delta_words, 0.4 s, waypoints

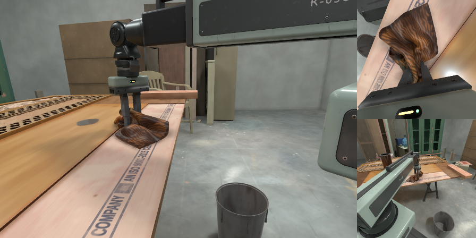R -151 173 599, 0 100 0, -76 0 -65, 25. Camera 881, -1 27 96, 100 2 0

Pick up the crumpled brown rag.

R up 97 away 1 tipaway 0 close 9
